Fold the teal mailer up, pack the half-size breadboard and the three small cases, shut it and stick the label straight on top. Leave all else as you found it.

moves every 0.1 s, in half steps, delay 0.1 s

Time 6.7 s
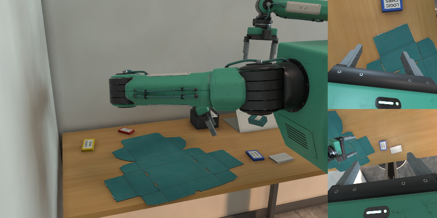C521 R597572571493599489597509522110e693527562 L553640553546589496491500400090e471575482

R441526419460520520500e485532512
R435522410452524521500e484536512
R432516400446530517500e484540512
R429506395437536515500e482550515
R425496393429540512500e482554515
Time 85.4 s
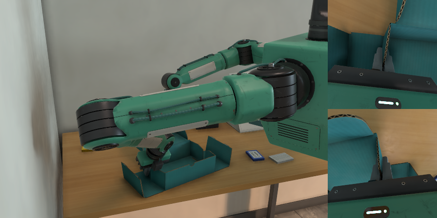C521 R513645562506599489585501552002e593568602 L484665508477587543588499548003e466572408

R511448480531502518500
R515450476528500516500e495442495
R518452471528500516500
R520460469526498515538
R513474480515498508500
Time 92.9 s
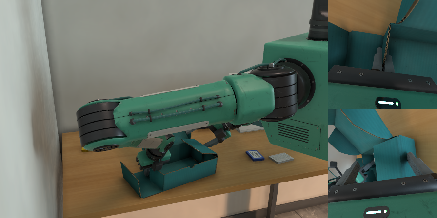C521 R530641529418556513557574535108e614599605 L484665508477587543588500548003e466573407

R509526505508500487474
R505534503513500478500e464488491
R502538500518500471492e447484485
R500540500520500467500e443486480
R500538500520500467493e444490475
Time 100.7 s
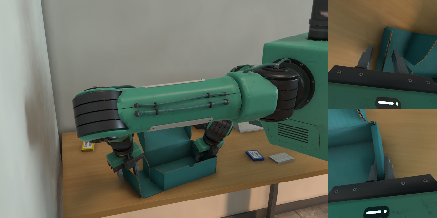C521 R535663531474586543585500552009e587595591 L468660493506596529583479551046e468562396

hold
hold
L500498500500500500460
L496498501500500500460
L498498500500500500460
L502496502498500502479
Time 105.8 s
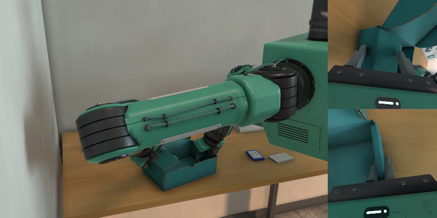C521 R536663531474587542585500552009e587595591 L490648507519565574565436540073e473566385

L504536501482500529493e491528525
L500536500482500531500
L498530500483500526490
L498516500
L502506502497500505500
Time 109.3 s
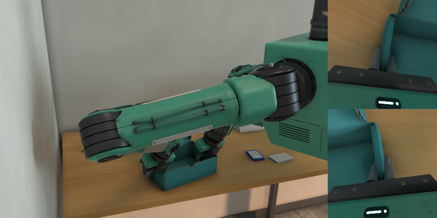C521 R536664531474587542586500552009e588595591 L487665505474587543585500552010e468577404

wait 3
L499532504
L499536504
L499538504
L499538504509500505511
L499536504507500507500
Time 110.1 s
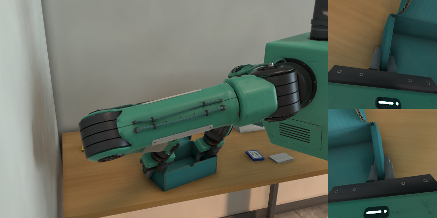C521 R536664531474587542586501552009e588595591 L487665504474587542585500552010e468577404

L497534505506500511500
L494532503502500518500
L494534503501500520500
hold
L499534504506498511500
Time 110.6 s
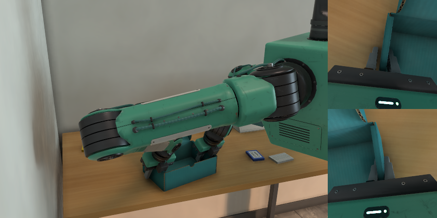C521 R536664531474587542586500552009e588595591 L486665504469587539586508550021e467578406

hold
hold
hold
R499496504511498507527 L501508508514496500515
R500484502 L505480505519496491500
R507460489 L511452492518496496500e508484456
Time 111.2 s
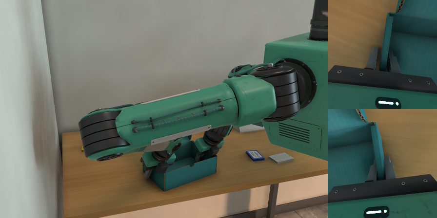C521 R536663532474587543585500552023e587595591 L486665504472587540586505550024e467577405

R516434472505500503500e477474491 L519428475e508468453
R523422463e462446487 L525420464
R523422463e451420484 L525420464
R521424465e449406481 L521424465
R520430467e455406478 L520432469
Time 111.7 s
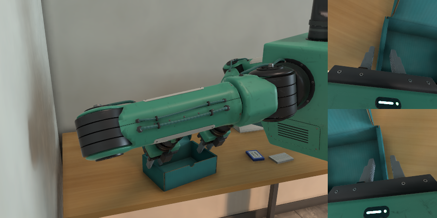C521 R539648525472585545585500553036e580584588 L491649498473585546585500552036e470570393

R515456480500500500500e474440483 L515456480
Re491476495
R504500501
hold
L502498500
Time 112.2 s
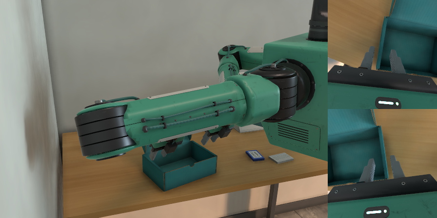C521 R542638521472584546585500553036e574571585 L493639494473585546585500552036e472566387

R502492500e500494500 L504490499e500492502
R502476500e500478500 L504476499e500476502
R502460500e502462502 L502460502e500462502
R504450499e502454502 L502448500e500454500
R504444499e502450502 L502444500e500450500
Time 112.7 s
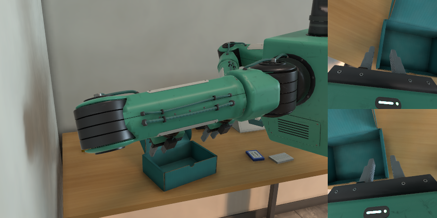C521 R542634521472585546585500552036e574567585 L493634494473585546585500552036e472562387

R502446500e500450502 L504446499e500452500
R502458502e500458502 L504458499e500458500
R502466500e502466502 L502464500e500466502
R502462500e502462500 L502460502e500462502
R502460500e500458500 L502460502e499458504
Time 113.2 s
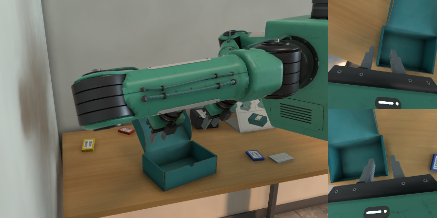C521 R542622521472585545585500553036e574555585 L493622494473585546585500552036e472550387

R504472499e500466500 L504472499e499464504
hold
hold
hold
hold
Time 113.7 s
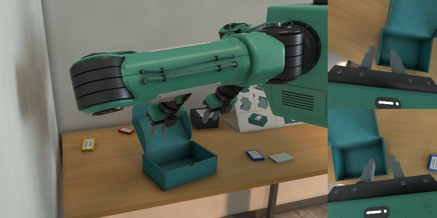C521 R542616521472585545585500552036e574549585 L493617494473585546585500552036e472544387

hold
B500500499
B500501492
B499502481
B499502468
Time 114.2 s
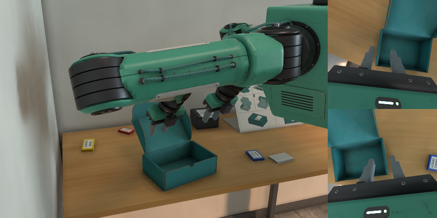C521 R543616522473585546586500551036e574549585 L493616496473585546586500551036e471544388

B499503457
B499504447
B498505438
B498506431
B498507425
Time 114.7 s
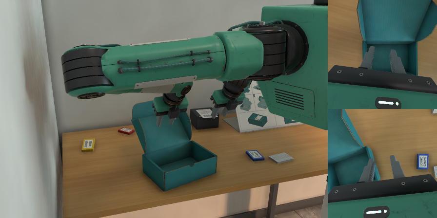C521 R554616533481585550594500535036e595549589 L501617516482585550594500534036e461544412

B498507420
B498507419
B498507420
R504498499 B498506422
B499506426
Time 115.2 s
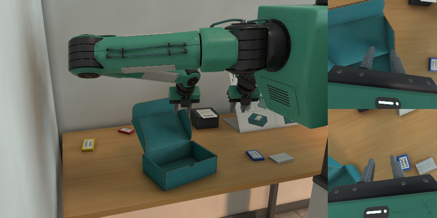C521 R575616545496585553600500507036e630549588 L519617544497585553600500506036e451544455

B499506433
B499505441
B498504449
B499503461
B499502473
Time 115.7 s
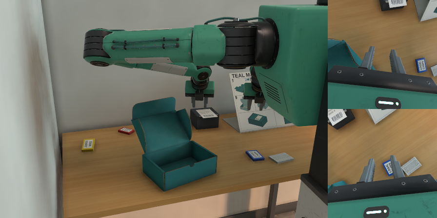C521 R593616550508585553599500485036e657549579 L539617561509585552599500484036e453544491

B500501485
hold
hold
hold
hold
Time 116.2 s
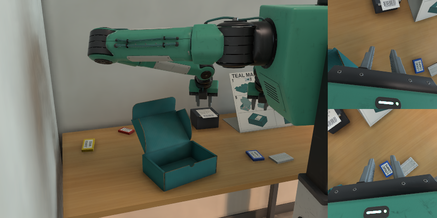C521 R597616551510585552598500481036e663549577 L542617564511585552598500480036e455544500

hold
L470508530496498501540
L436516561490496501500
L418520578488494502500
L418520578488494500500
L419520576488494502500e504488514
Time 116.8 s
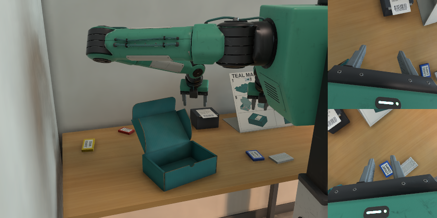C521 R597616551510585552598500481036e663549577 L531620574509587548599499483076e454542497

L419518576488494502500e507490521
L419518576488494502500e510494529
L417520574488492502500e513496535
L414522566490492501500e513496533
L407522557490494501500
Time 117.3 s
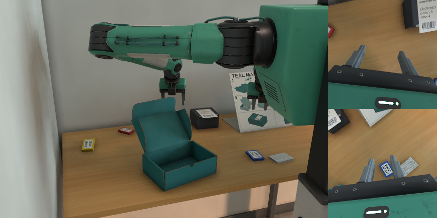C521 R597616551510585552598500481036e663549577 L509625594506592538599498489076e456540502

L398524538488494502500
L394526523488494502500
L393528513488494502500
L390528507488494502500
L390528507490494501500e509510519
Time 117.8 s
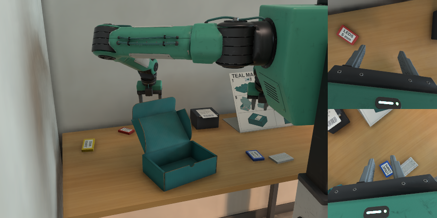C521 R597616551510585552598500481036e663549577 L482633604504596528600497494076e457542506

L389528503490494501500e511512525
L391526497488494504500e511522525
L391528485488494504500e511526519
L398526463488494502500e505524503
L404522445490492501500e497516494
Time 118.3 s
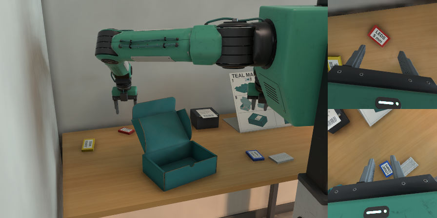C521 R597616551510585552598500481036e663549577 L453641604502598518600498500076e459546509

L413526425488492502500
L418522418488494502500
L420520414488494502500
L420522414488494502500
L422522416488494502500
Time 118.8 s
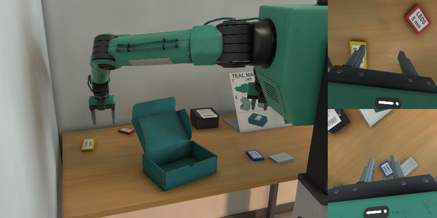C521 R597616551510585552598500481036e663549577 L429648586501600507600499506076e456549503

L427518423490494501500e499512492
L455510450494496501500
L485502480
hold
hold
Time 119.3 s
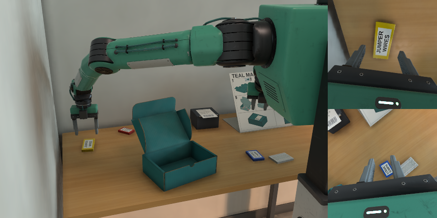C521 R597616551510585552598500481036e664549577 L415652571501600501600499510076e455551499

hold
hold
hold
L504494497
hold
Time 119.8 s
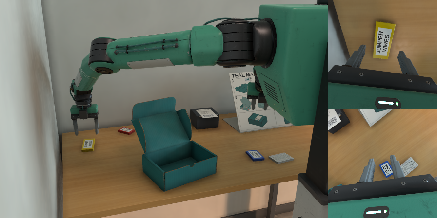C521 R597616551510585552598500481036e664549577 L415652571500600500600500510076e455551499

hold
hold
L504542499500496500500
L504584499500494500500
L504578501
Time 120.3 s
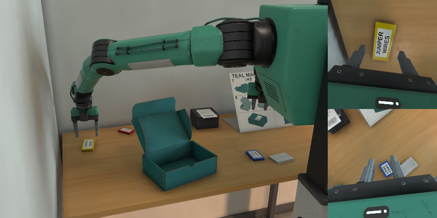C521 R597616550510584553598500481036e664549577 L415658571500600500599499511076e456553500

L502542500500498502500
L502514498500498502500
L504504497
L504498497
hold
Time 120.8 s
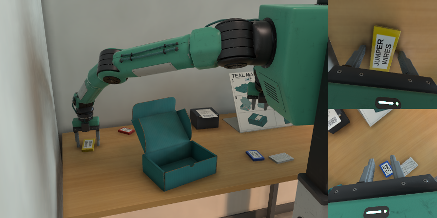C521 R597616551510584553598500481036e664549577 L415667571500600500599500513076e460561505

L502496498500500500460
L502496498500500500460
L504498497500500500460
L504496497500500500490
L504494497500500500490
L502484498500500500490
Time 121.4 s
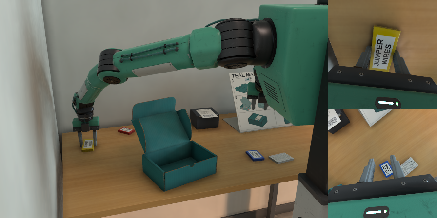C521 R597616551510585552598500481036e664549577 L415667571500600500599500513049e460561505

L502468498
L504440497e486462484
L504414497e480444474
L502400498
L504406497
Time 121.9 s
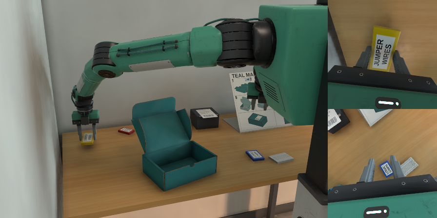C521 R597616551510585552598500481036e664549577 L415656571500600500599500513049e456553501

L504442497
L502478498
L502496500
hold
L505496491
